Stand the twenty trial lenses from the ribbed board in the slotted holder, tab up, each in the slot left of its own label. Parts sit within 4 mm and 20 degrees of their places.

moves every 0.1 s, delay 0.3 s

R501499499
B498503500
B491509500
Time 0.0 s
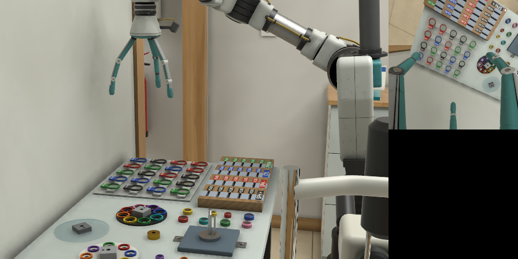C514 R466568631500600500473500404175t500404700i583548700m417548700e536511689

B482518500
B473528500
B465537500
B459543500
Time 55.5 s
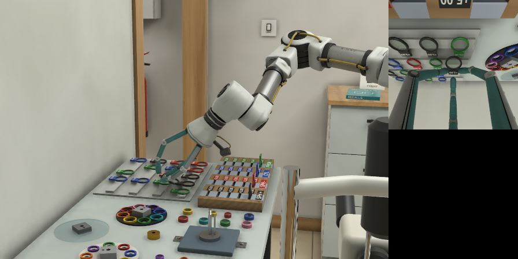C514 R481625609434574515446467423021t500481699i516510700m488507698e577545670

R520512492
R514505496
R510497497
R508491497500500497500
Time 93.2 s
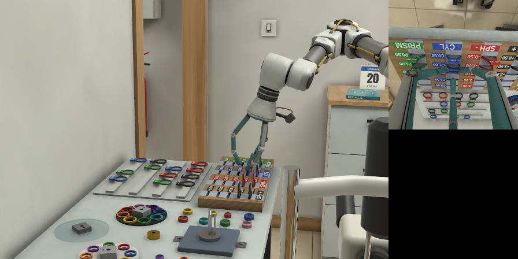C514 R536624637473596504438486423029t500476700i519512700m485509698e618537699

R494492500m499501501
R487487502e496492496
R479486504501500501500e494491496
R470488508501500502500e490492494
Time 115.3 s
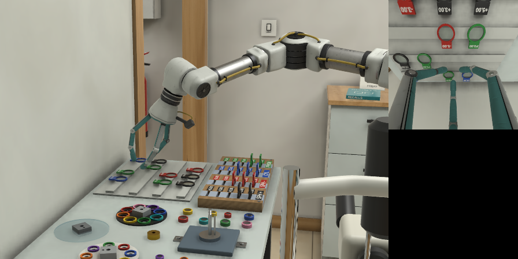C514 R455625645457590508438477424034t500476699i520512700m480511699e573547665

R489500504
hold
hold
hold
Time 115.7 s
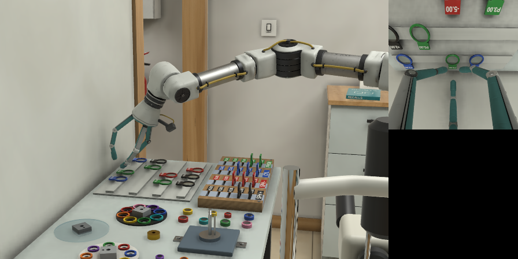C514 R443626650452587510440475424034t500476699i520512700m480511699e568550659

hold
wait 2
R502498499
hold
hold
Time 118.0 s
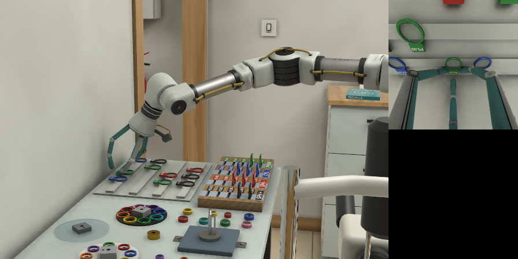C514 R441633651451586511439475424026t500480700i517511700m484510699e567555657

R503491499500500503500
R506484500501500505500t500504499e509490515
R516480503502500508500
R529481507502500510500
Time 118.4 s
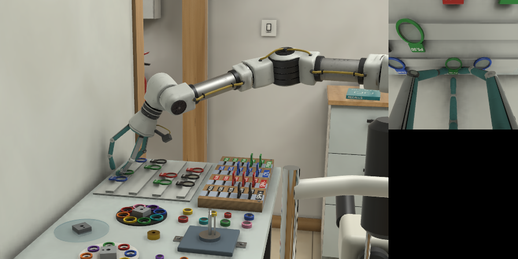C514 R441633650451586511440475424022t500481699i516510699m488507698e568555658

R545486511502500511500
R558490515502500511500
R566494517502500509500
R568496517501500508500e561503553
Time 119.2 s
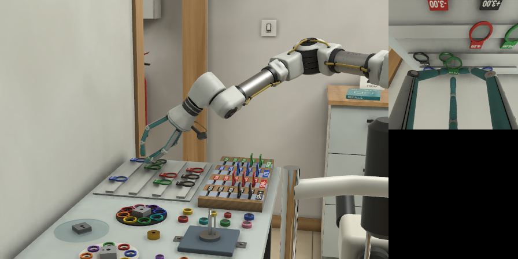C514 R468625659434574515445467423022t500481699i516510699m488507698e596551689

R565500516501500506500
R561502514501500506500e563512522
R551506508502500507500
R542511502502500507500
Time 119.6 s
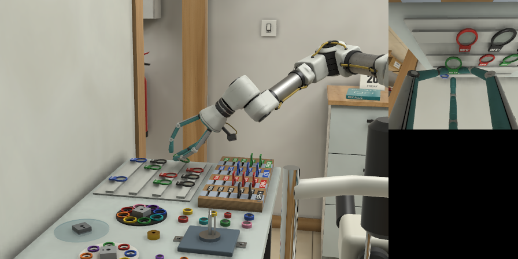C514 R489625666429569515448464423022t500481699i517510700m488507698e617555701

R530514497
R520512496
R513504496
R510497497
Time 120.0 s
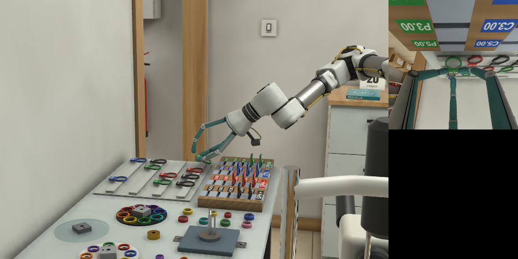C514 R504627668425564517450461422022t500481699i517510700m488507698e632559705

R508491497499500498500
R507487497499500494500
R507485498497500488500
R507485497497500482500
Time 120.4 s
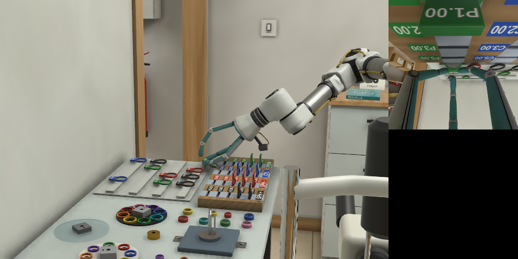C514 R507628667424563516451461422022t500481699i517510700m488507698e635560706

R508485497496500479500
R508485496495500477500e481470495
R509486496495500477500e481469494
R510486496495500476500e478469492
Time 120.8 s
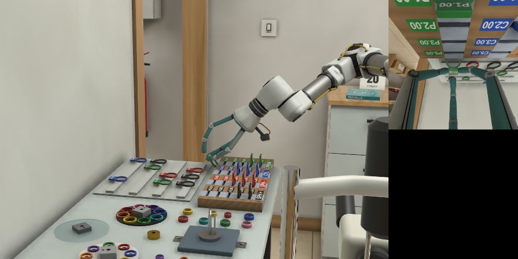C514 R510625667435575514445467423022t500481699i517510700m488507698e632554705

R511488496495500476500e477472491
R512489495495500476500e476476489
R514491494495500476500e476478489
R516491494495500478500
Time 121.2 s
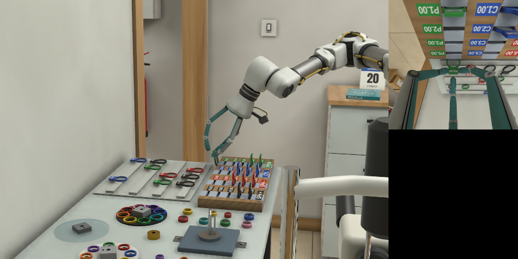C514 R514622666456589510438478425022t500481699i517510700m488507698e626545703

R522492493496500484500
R528492492
R533493491
R535494492
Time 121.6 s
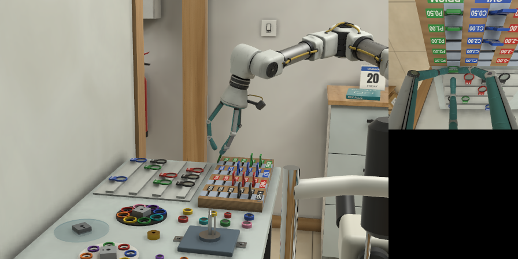C514 R520620664479598505434489426022t500481699i517510700m488507698e619538700

R529495493
R521496494
R512497496
hold
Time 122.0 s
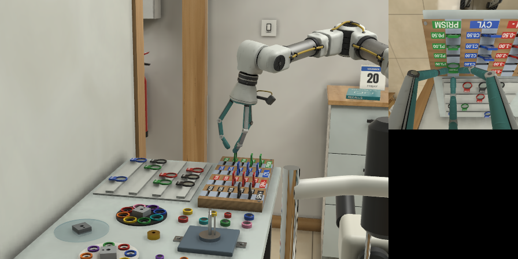C514 R531618662481598504434490426022t500481699i517510700m488507698e625539702

hold
hold
R501499498i495495498
hold
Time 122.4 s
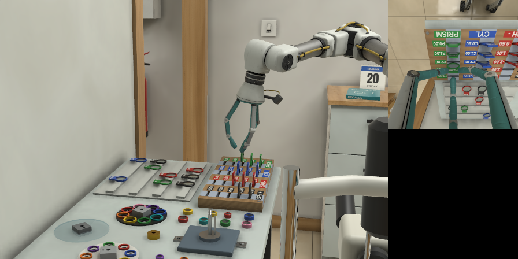C514 R534618662482598504434491426022t500481699i517510700m488507698e627539702

R501500499
R500501499499499499500
R500503499498499498500
R500504499
R500505499
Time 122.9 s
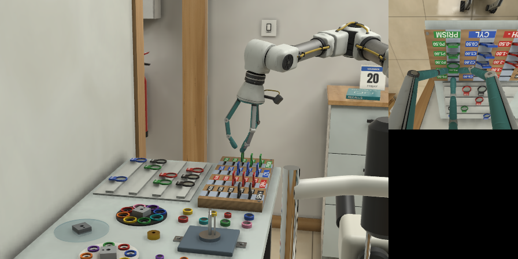C514 R534618662482598504434491426022t500481699i516510699m488507698e627540702

R500505499e500500500
R501506499
R501506499
R501507499
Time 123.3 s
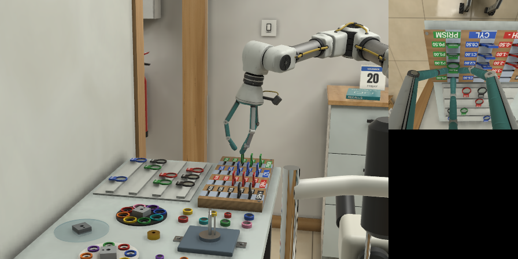C514 R534620661483599502434490425022t500481699i516510699m488507698e627540702

R501507499
R500507498
R501506498
hold
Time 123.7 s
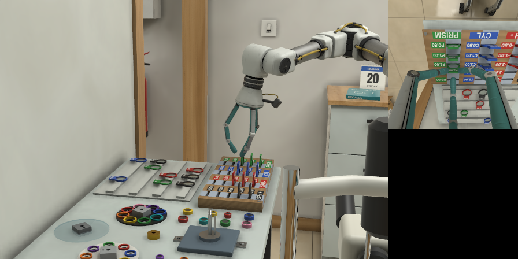C514 R534622662483599502434490425022t500481699i516510699m488507698e627540702

R501501499
hold
hold
hold
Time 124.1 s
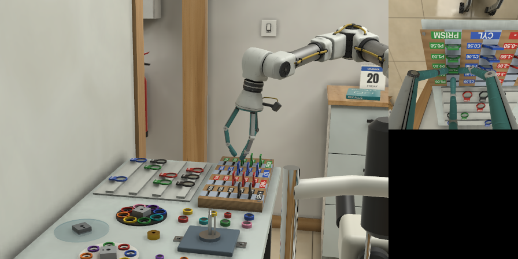C514 R534624661483599502434490425022t500481699i516510699m488507698e626541702

hold
R500500499
hold
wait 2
Rt500502500i497495499
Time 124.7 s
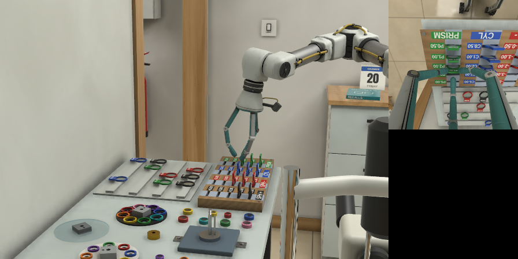C514 R534624662483599502434490425022t500481699i516510699m488507698e626541702

Rt500501500i499498500
Rt500499500i501500500
Ri501501500m499501500
Rt500498500i502501500m498501500
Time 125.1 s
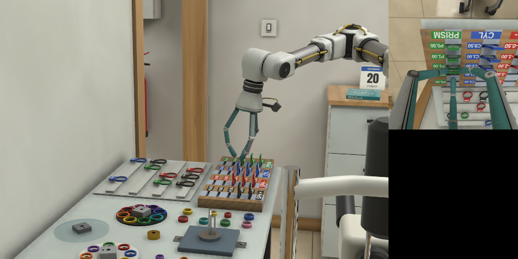C514 R533625662483599502434490425022t500481699i516510699m488507698e626541702

Rt500498500i502501500m497502500
Rt500497500i502501500m497502500
Rm495503501
R500497499t500499500i501500500
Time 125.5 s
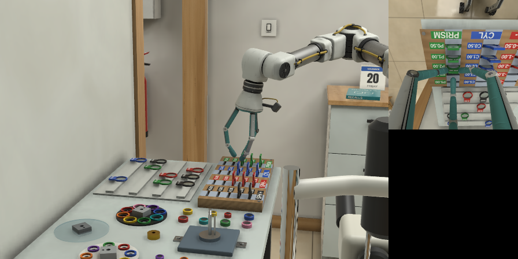C514 R534625662484599502434490425026t500479699i518512700m487508698e626541702

R495492500m496502501
R488487501
R477485504501500502500
R468487506501500503500
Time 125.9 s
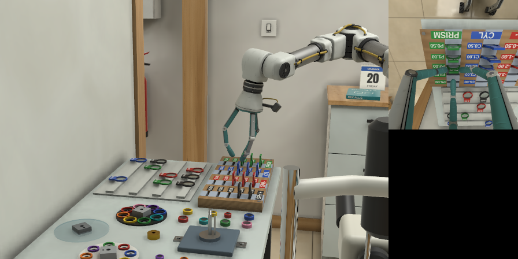C514 R533625662483599502434490425032t500477699i520512700m482511699e626541702

R455493510501500505500e475497491
R445499513502500507500e470498489
R437504515503500508500e464500487
R433506516503501509500e462504484
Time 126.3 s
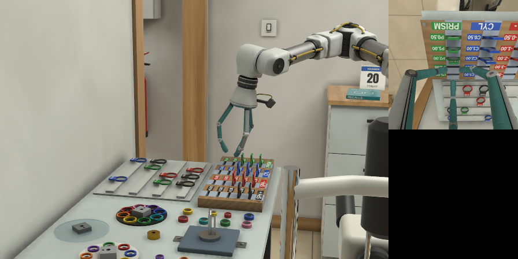C514 R526621663482598502434490425033t500477699i520512700m480511699e621539700

R432506516503501510500e461508483
R432506517503501510500e462510482
R432506516503500510500e462511480
R433506516503500510500e461513478
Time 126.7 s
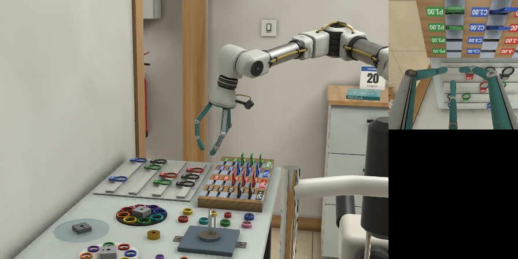C514 R505622668474596505435486425033t500477699i520512700m480511699e608539695

R435505515503500510500e463514477
R441506514503500509500e464515476
R453505511502500507500
R466502508502500506500
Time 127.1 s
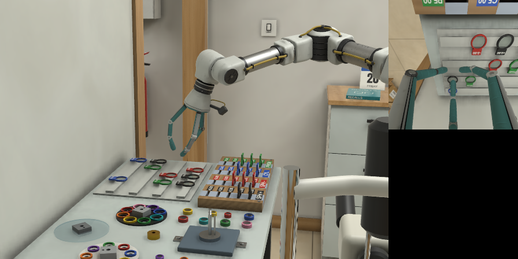C514 R482624674465593507436482425033t500477699i520512700m480511699e596542688

R481500504
hold
R498499500
hold
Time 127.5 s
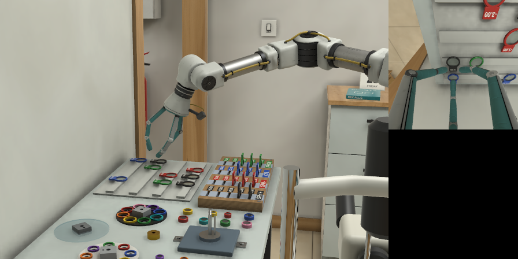C514 R467626678458590509438479425033t500477699i520512700m480511699e588546682

hold
hold
hold
hold
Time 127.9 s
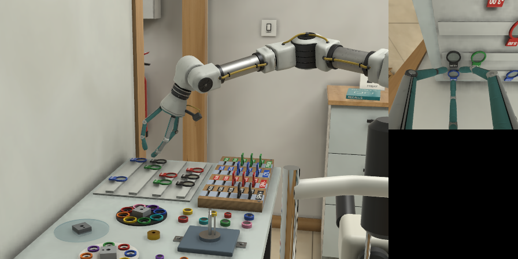C514 R465626678457590510438478425033t500477699i520512700m480511699e587546682

R502498498
hold
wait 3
R499503499
R498508499
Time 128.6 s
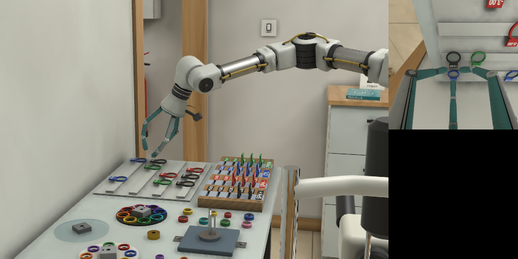C514 R465626678457590510438478425033t500477699i520512700m480511699e588546682

R497514499
R497516499
R498514499500501500500
R499511499
hold
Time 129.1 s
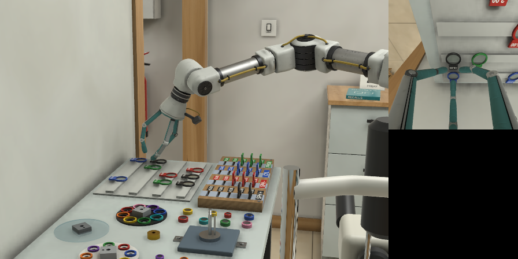C514 R464630678457590509438478425033t500477699i520512700m480511699e586548681

R500501498500500500500
R501499498
Rt500502500i498498500m502499500
R501499499t500504500i496497500m504498500
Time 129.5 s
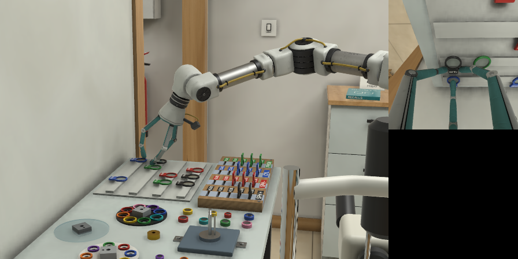C514 R464633678457590510437478425033t500477699i520512700m480511699e586550681

Rt500504500i496497500m504498500
Rt500501500i499499500m501500500
Rt500503499i495497498m504498499
hold
R501497499t500504499i495496498m504497499
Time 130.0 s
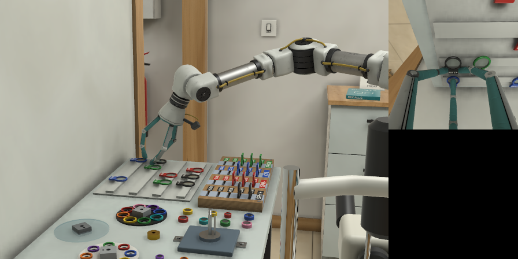C514 R464633678457590509438478425026t500480699i517510700m484509699e586550681

R502491498500500502500t500504499
R503484495501500505500i497495499
R507480486502500508500
R510481473502500510500e518491514
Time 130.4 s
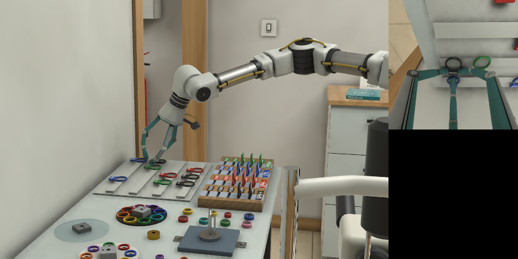C514 R464633678457590509438478425022t500481699i515511699m488507698e586550681

R515486458502500510500
R517490445502500510500
R519494436502499508500
R519497433501499507500
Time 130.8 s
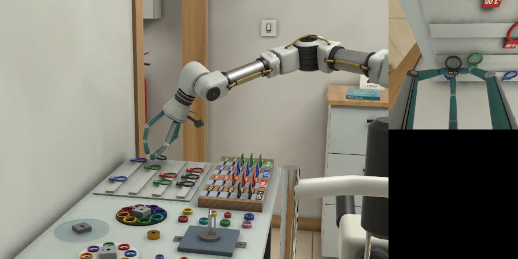C514 R466627672449585511440474425022t500481699i516510699m488507698e591547685

R519498432501499505500
R519498432501500505500e489504492
R519498432501500505500e486503489
R519498432501500505500e484504487
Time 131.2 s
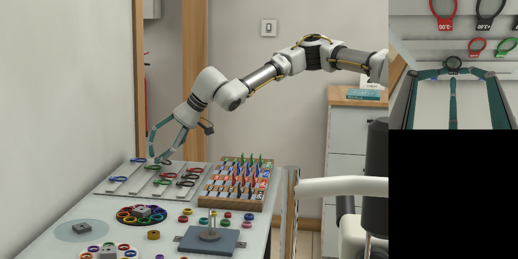C514 R471625652442580513443470424022t500481699i516510699m488507698e592548686

R519498432501500505500e481506484
R519499433501500505500t500504499i497494499e479508482
R518499433501500505500e477507479
R518499434500500505500e475506475
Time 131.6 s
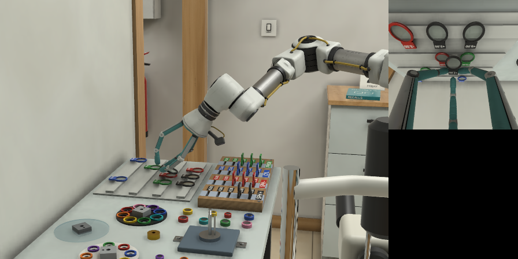C514 R477625631437577514444468423022t500481699i516510699m488507698e587549682

R518499440501499504500
R519502449501499504500
R521507463501500505500
R523511476501500506500
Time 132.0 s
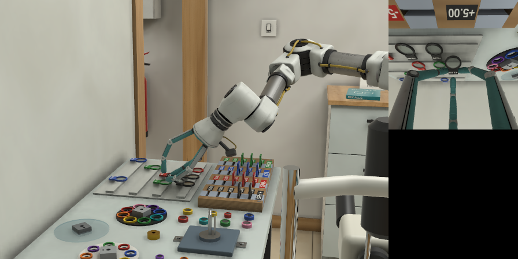C514 R482625610433573514446466423022t500481699i516510700m488507698e579551674

R521513487501500505500
R518512493
R513504496500500502500
R510497497500500500500
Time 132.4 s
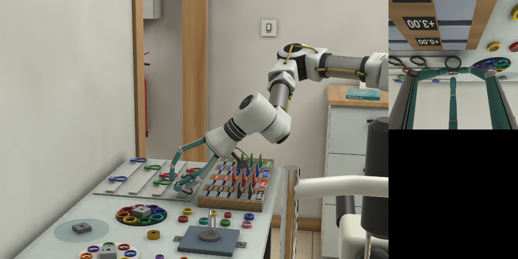C514 R489627600429569515448464423022t500481699i516510700m488507698e576555671

R508491497500500498500
R507487497499500494500
R508485497497500487500e502476501
R509484497496500481500
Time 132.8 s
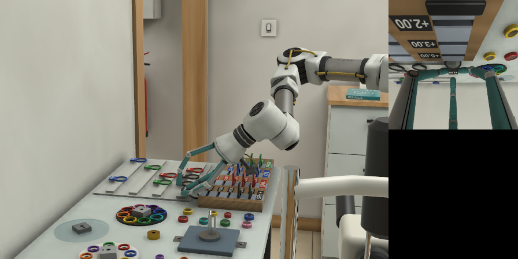C514 R493628600429568515449463423022t500481699i516510700m488507698e576557671

R510482497495500476500
R511483496495500474500
R512484496494500474500
R514486495494500474500
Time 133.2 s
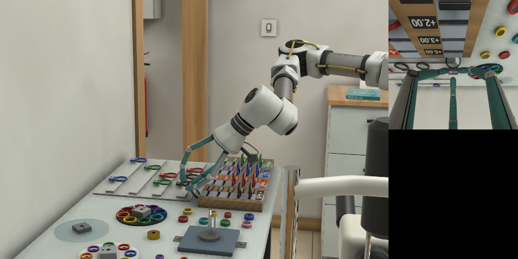C514 R496625599441580512443470424022t500481699i516510700m488507698e577548671

R517488495494500474500
R520489494495500475500
R525491492496500482500
R530492491e503491501
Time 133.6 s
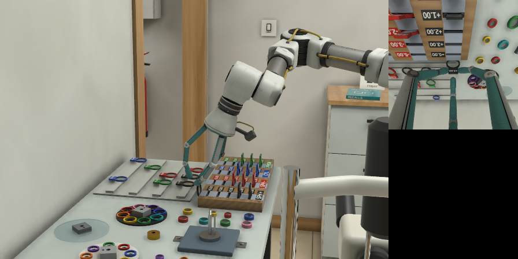C514 R501621598467594507436483425022t500481699i516510700m488507698e576541669

R534494491
R534494492
R529495493
R521496495
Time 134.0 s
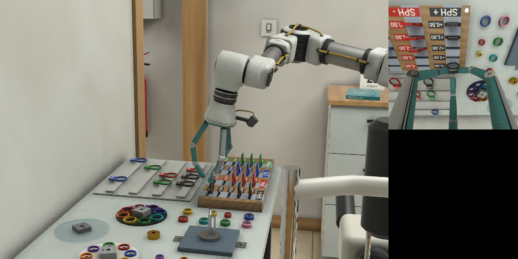C514 R511619595481598504434490426022t500481699i516510700m488507698e576538668

R513497496
hold
hold
hold
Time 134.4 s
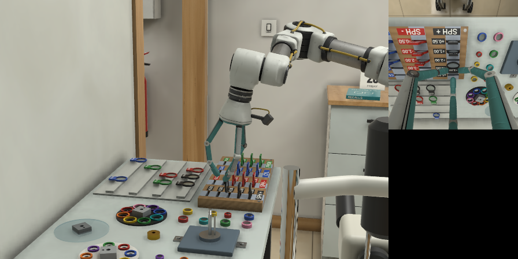C514 R519618594481598504434490426022t500481699i516510700m488507698e578537670

hold
R501500499500500501500
R502502499500499504500
R502504499499499505500
R502505499
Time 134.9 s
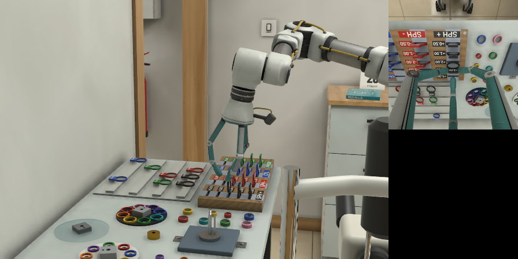C514 R519618594482598504434490426022t500481699i516510700m488507698e578537670

R501505499
R501506499
R500506499
R501507499
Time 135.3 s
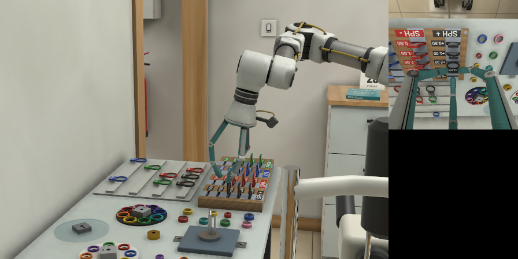C514 R519619594477597503435487425022t500481699i516510700m488507698e579539672

R501507499i495495498
R501507499
R500507499
R500507499
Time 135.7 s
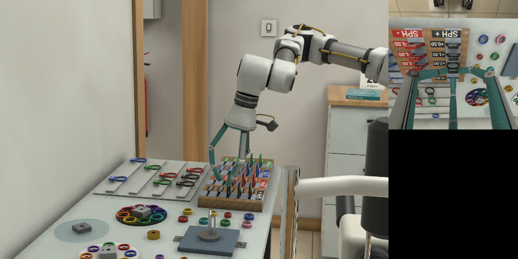C514 R519622594477597502435487425022t500481699i516510700m488507698e579540672

hold
hold
hold
hold
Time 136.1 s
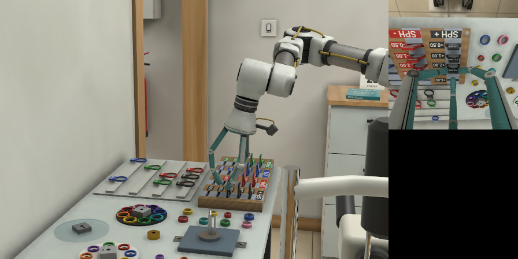C514 R519624594477597502435487425022t500481699i516510699m488507698e579542672

hold
R501500499
hold
R500500499
R500500499
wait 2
Rt500502500i498496499
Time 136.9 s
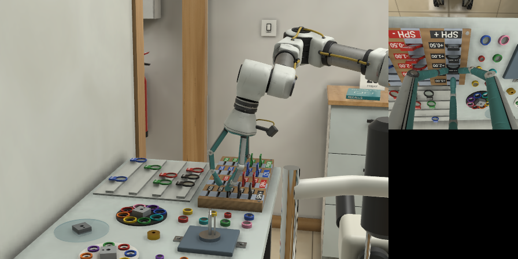C514 R519625594477597502435487425021t500481699i516510699m488507698e579542672

Rt500501500i500499500
Rt500499500i501500500m499500500
Rt500498500i501501500m498501500
Rt500497500i502501500m497502500
Rt500497500i502501500m497502500
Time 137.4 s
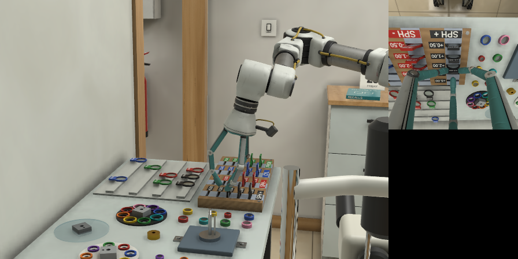C514 R519625594477597502435487425023t500480699i517511700m488507698e579542672

Ri502501500m496503500
Rm496503501
R499497499i501500500m496502501
R494492500
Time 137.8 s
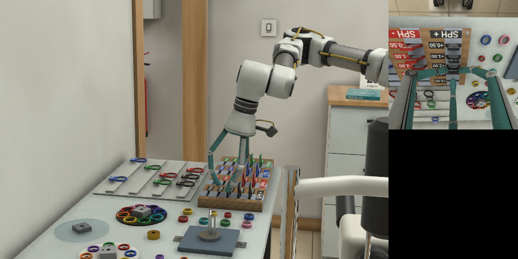C514 R519625594477597502435487425030t500477699i519512700m484509698e579542672

R488487502m499501500
R481485506501500501500m499501500
R475488512501500502500e501495500
R467495521502500504500e502499502
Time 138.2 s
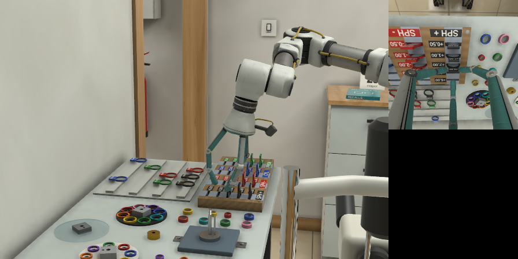C514 R517623594477597502435487425033t500477699i520512700m480511699e579541672

R461501528502500505500e503502504
R456505534502501507500
R454506536502501508500
R453507538503501508500
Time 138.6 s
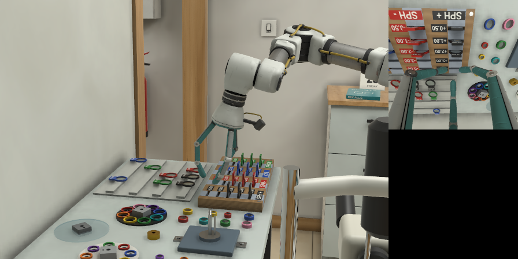C514 R508621600475597504435486425034t500477699i520512700m480512699e579540672

R452507538503500508500
R452507539503500508500e499511501
R453506537503500508500
R457506534503501508500
